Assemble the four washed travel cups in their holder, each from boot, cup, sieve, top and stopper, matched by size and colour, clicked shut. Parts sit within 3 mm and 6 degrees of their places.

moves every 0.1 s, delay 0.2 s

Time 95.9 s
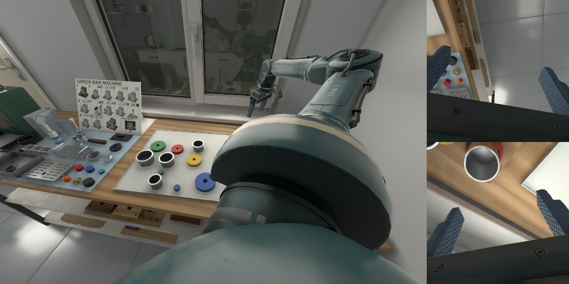C541 R547589411490599510428500431091e575524335 L398544274499600500451499413110e405501200 E440540

R444508491501491501500
R444508488501491502500
R444508486501491502500
R444508485501491502500
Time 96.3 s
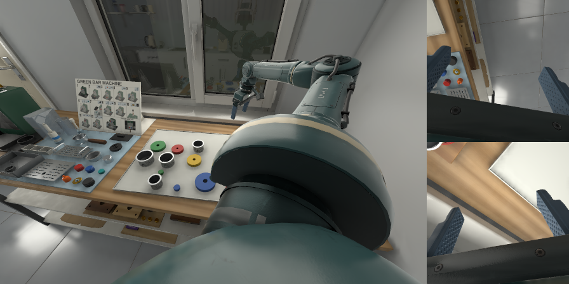C541 R525592408487599510437499422091e571527339 L398544274499600500451499413110e405501200 E440540

R445508483500491501500
R445509482500492501500
R445509482501492502500
R446508482501491502500
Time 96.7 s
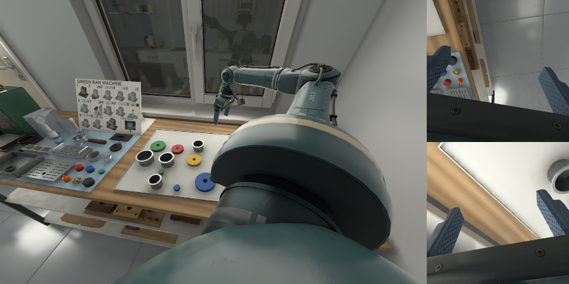C541 R502595401484598509447499415091e565534344 L398544274499600500451499413110e405501200 E440540

R447508481501491502500
R446508480500491501500
R446508480500491501500
R446508479501491501500
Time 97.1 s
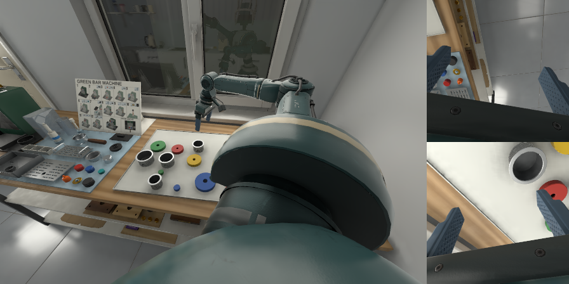C541 R483598394481598508457499410091e558541348 L398544274499600500451499413110e405501200 E440540

R448509478501491502500
R448508476501491502500
R449508475501492501500
R450508473501491501500
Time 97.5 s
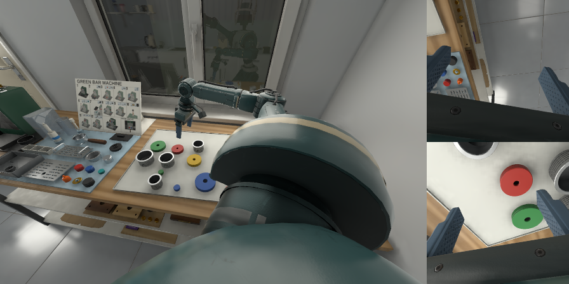C541 R461602385479597506469499405091e544552352 L398544274499600500451499413110e405501200 E440540

R452508470500491502500
R454509467500491502500
R456511467501492501500
R460514469501492501500
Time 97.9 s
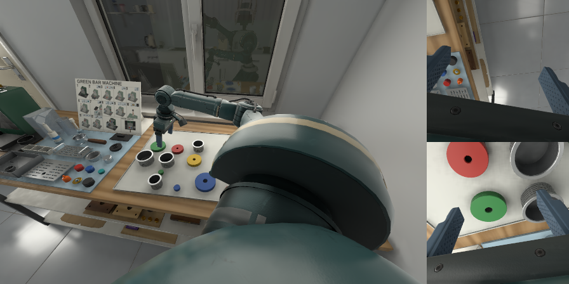C541 R441605373476597504481499402091e528560353 L398544274499600500451499413110e405501200 E440540

R471516477500494501500e477508496
R484515487500497501500
R493510495
hold
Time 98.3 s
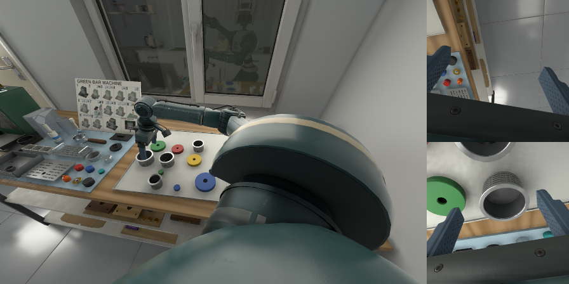C541 R426611361475597502491500400091e514565351 L398544274499600500451499413110e405501200 E440540

hold
hold
R495502501
R489505501
R485508502
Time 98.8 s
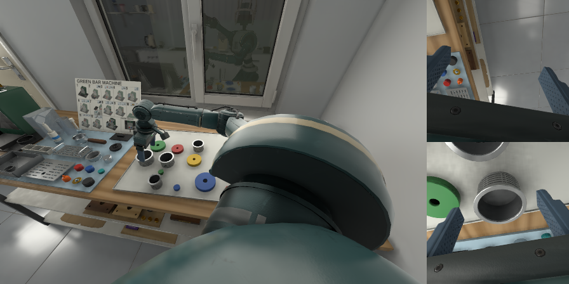C541 R425612361474597502491500400091e513566351 L398544274499600500451499413110e405501200 E440540

R486510502
R491512501
R497512500
R500508500
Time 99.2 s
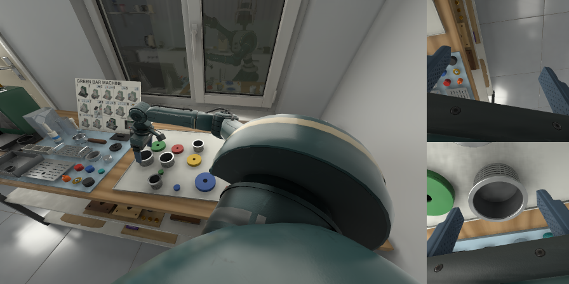C541 R420616361474597502491500400091e508568349 L398544274499600500451499413110e405501200 E440540

R500503500
hold
R500500500500500500474
hold
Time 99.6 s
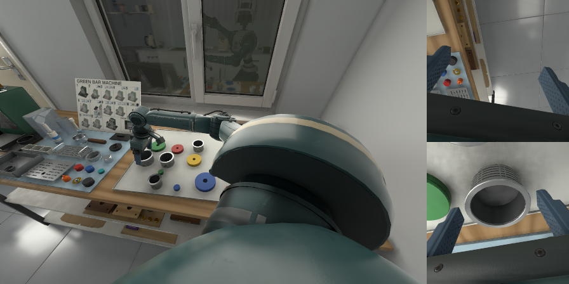C541 R419619361474597502491500400091e508568349 L398544274499600500451499413110e405501200 E440540

hold
hold
R500499500
R501491500
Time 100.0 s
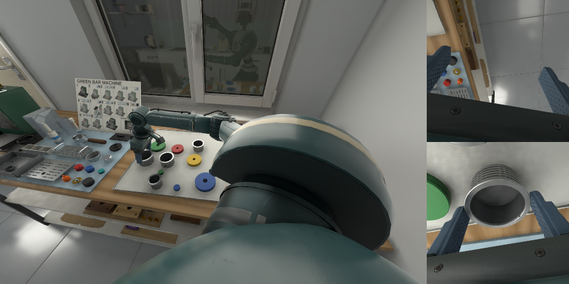C541 R419619361474597502491500400076e508568349 L398544274499600500451499413110e405501200 E440540

R505480501500501500500
R516467503500505500500
R528461506500509500500
R541464509500513500500
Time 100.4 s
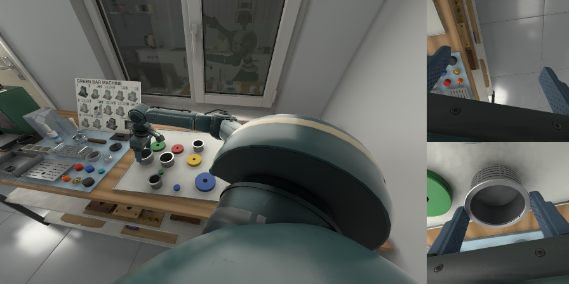C541 R420615361474597502490500400076e509567349 L398544274499600500451499413110e405501200 E440540

R550472511500516500500
R556481512500517500500
R557487512499518500500
R559491512499518500500
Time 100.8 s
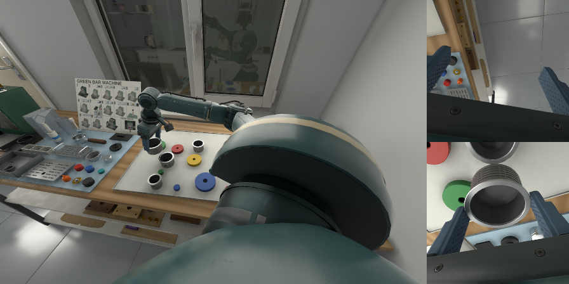C541 R438600366475596508471501404076e528559353 L398544274499600500451499413110e405501200 E440540

R559492512500518499500
R559492512500518499500
R558492512500519500500
R559493512500519500500
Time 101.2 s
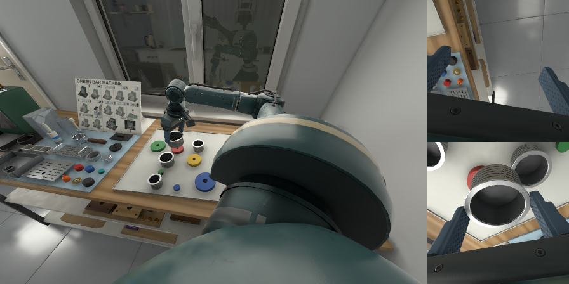C541 R462596371478596514447500415076e551547351 L398544274499600500451499413110e405501200 E440540

R559493512500518500500e543456474
R558493512499518500500e537459471
R559492512499518500500e531461469
R560493512500518499500e527466468
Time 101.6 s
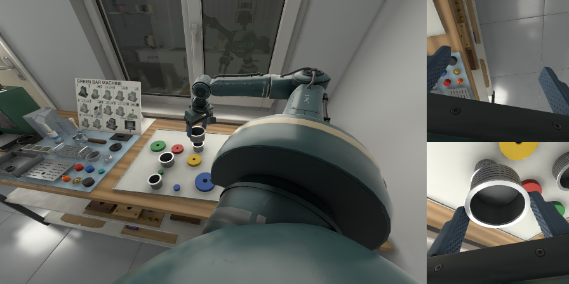C541 R487593376482596519427500432076e569529341 L398544274499600500451499413110e405501200 E440540

R559492512500518500500
R559493512500518500500
R560492512500518500500
R559492511500518499500
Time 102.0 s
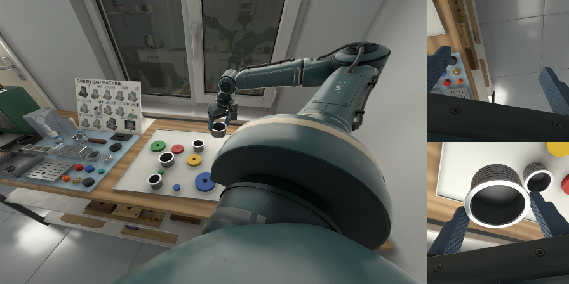C541 R508590380487597523413500451076e578519331 L398544274499600500451499413110e405501200 E440540

R558493511500518499500
R559493511500519500500
R560493511500519500500
R559493511500518500500
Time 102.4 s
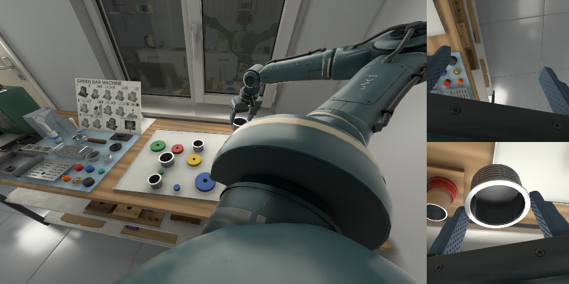C541 R532587386493597525403500475076e584511319 L398544274499600500451499413110e405501200 E440540

R559493511500518499500
R559492510500518499500
R559492510500519499500
R559493511500519500500
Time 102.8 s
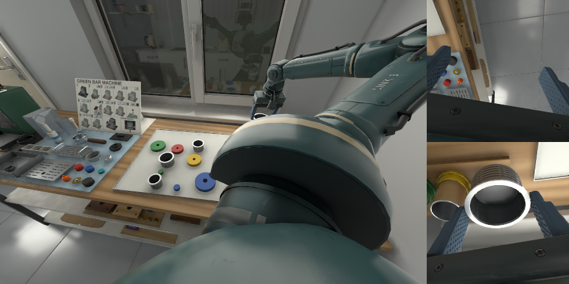C541 R560584391501597526400500505076e588509310 L398544274499600500451499413110e405501200 E440540

R559493511500518500500
R559493510500518500500
R559493510500518499500
R558493510500518499500
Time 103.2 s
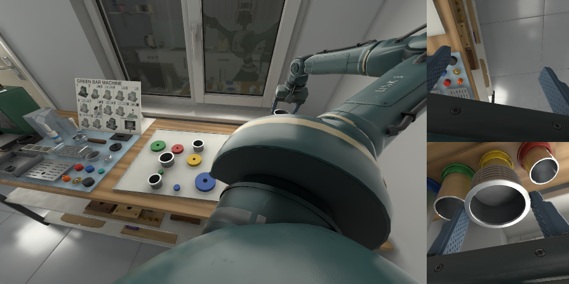C541 R584581396507597524405500531076e589511310 L398544274499600500451499413110e405501200 E440540

R558494510500518500500
R558497510500518500500
R555501510500517499500
R540506507500513499500
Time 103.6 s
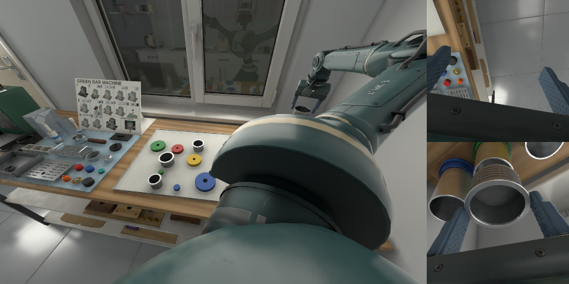C541 R609578400513597521416499554076e588516317 L398544274499600500451499413110e405501200 E440540

R525509504501508499500
R511507502501504499500
hold
hold
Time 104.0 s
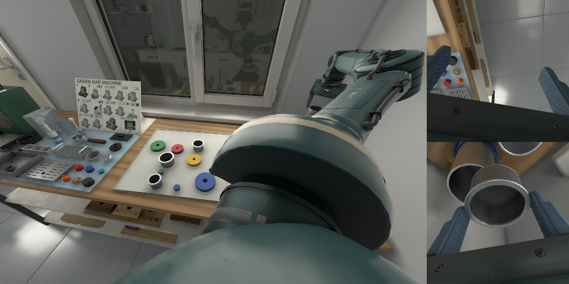C541 R624581403517597519426500567076e585523323 L398544274499600500451499413110e405501200 E440540

hold
R505500496
R510501491
R513502487
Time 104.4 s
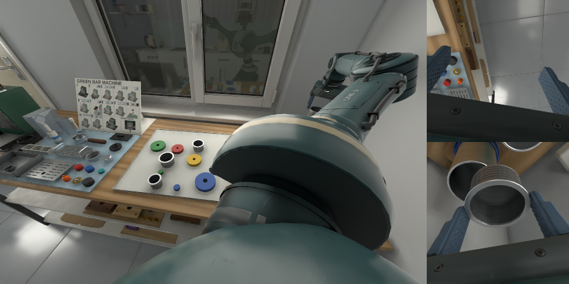C541 R624581403518597519426500568076e586523323 L398544274499600500451499413110e405501200 E440540

R512503487
R509504491
R505505495
R502507498
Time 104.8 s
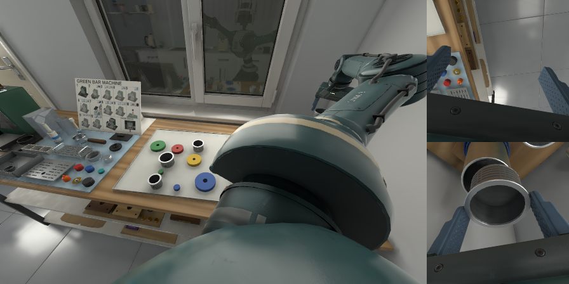C541 R629582398517597520426500568076e588523319 L398544274499600500451499413110e405501200 E440540

R501510499
R500513500
R500515501
R500516500
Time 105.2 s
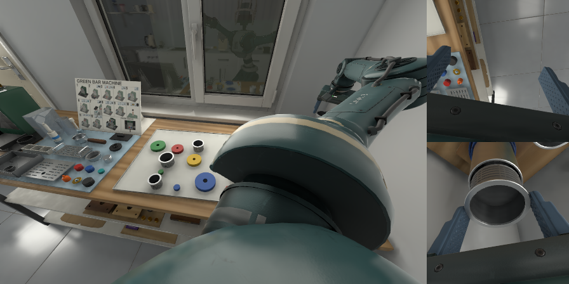C541 R630585397517597519427500568076e589524319 L398544274499600500451499413110e405501200 E440540

R500515500
R500513500
R500509500
R500505500
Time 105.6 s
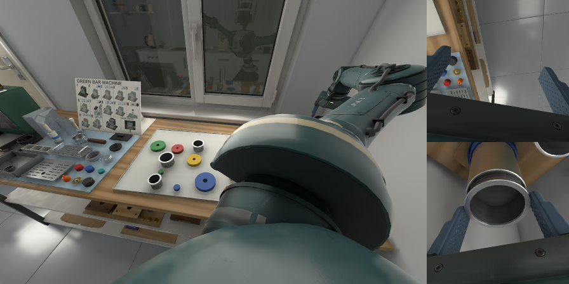C541 R630592398517597519426500568076e589528319 L398544274499600500451499413110e405501200 E440540

hold
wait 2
R500500500
R500499500499500500511
hold
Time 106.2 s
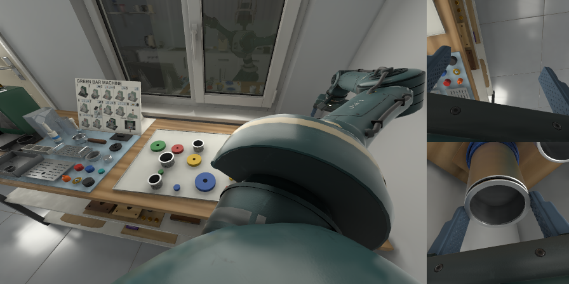C541 R630593398517597520427499568076e589528320 L398544274499600500451499413110e405501200 E440540

hold
hold
R499499500
R495492500500499500500
R489485500500497500496
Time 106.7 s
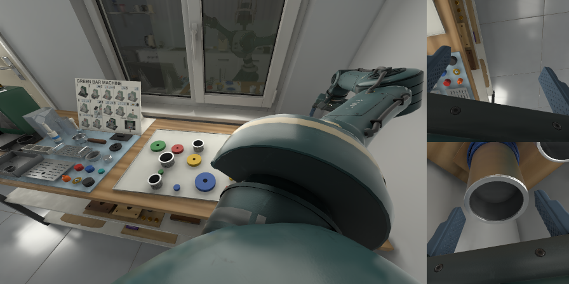C541 R630593398517597519427500568087e589528320 L398544274499600500451499413110e405501200 E440540

R472484501499492500500e501479490
R455488501498488500500
R444495502497486500500
R441500502497485500500
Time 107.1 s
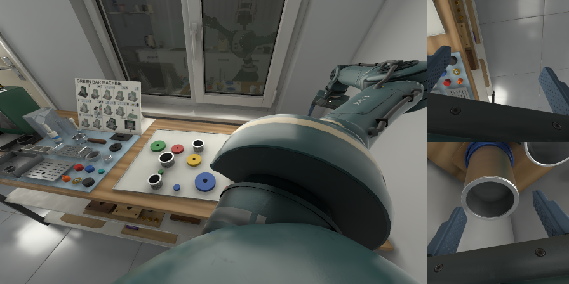C541 R622588398516597519421501562083e589521316 L398544274499600500451499413110e405501200 E440540

R440505502497484500500
R440506500498485500500
R440507499498485500500
R441507498497485500500
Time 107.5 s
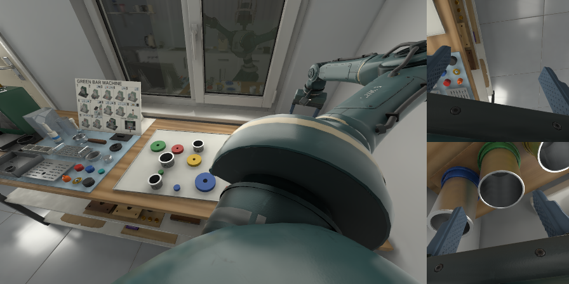C541 R598589398513597518410504544083e589516315 L398544274499600500451499413110e405501200 E440540

R440508496497484500500
R441507495497485500500
R440507493497485500500
R441507493497485500500
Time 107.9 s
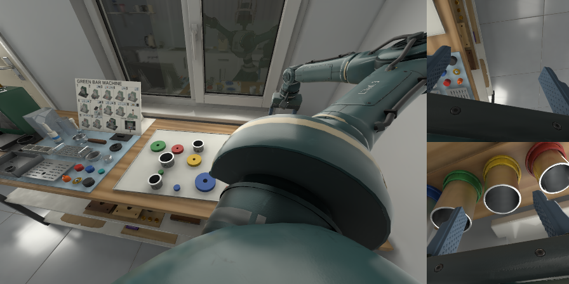C541 R576591396510598517404505526083e587515317 L398544274499600500451499413110e405501200 E440540

R440508491497484501500
R441508490497484501500
R441508490497485500500
R442507489498485500500
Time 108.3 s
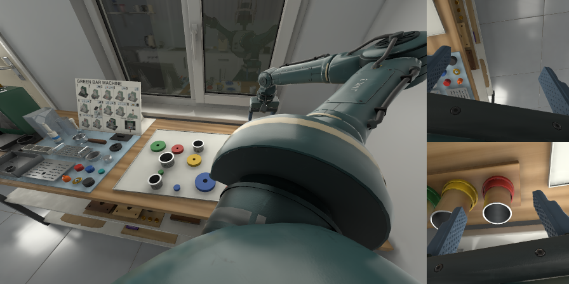C541 R551594393507599515400506504083e583515323 L398544274499600500451499413110e405501200 E440540

R441507488498485500500
R442507487497485500500
R442508487497485500500
R442508486497485500500
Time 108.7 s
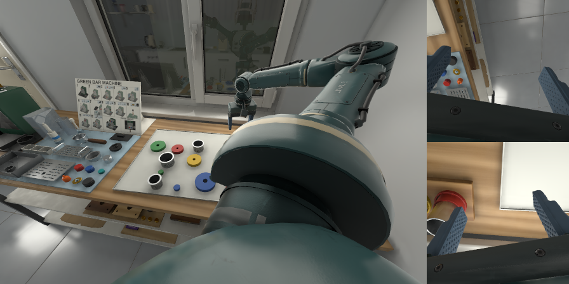C541 R524597387504599513402506479083e575522334 L398544274499600500451499413110e405501200 E440540

R442507485497485500500
R442507484497484500500
R443508482497484500500
R444508481497485500500
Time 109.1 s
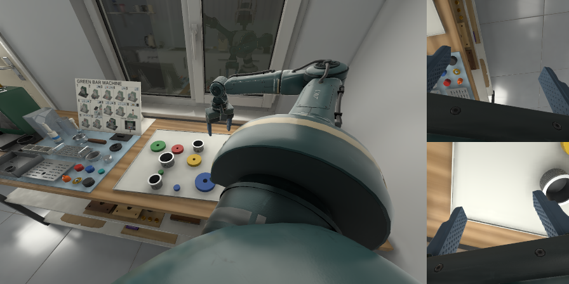C541 R500600381502600509409505458083e564535345 L398544274499600500451499413110e405501200 E440540

R444507479498485500500
R445507478498485500500
R446507476497485500500
R447508474497485500500
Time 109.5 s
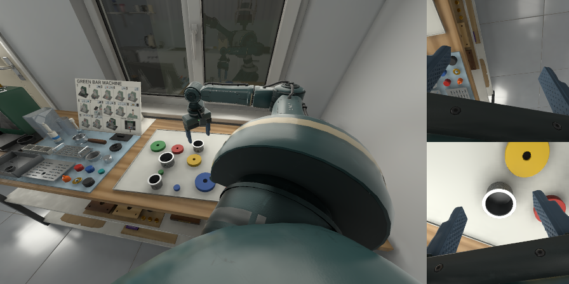C541 R477603372501600505421504439083e547550352 L398544274499600500451499413110e405501200 E440540

R448511473498485500500
R451514475498486500500e454519500
R464516482498490500500
R478515489499494500500
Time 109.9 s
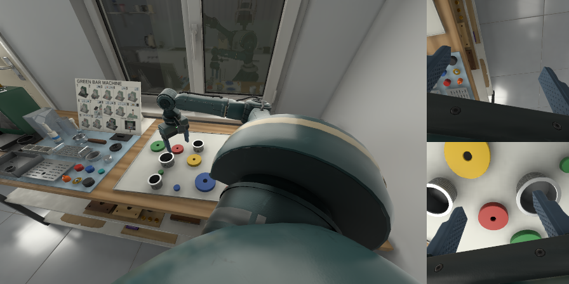C541 R456607362500600501436501423083e527561353 L398544274499600500451499413110e405501200 E440540

R491510495
R498504499500499501500
hold
hold
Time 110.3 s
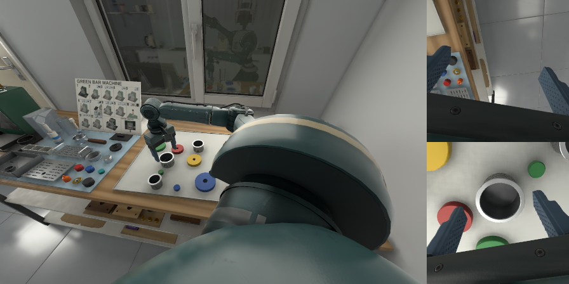C541 R447612358501600500442500418083e522564352 L398544274499600500451499413110e405501200 E440540

R497506502
R494512503
R495516503
R498515502
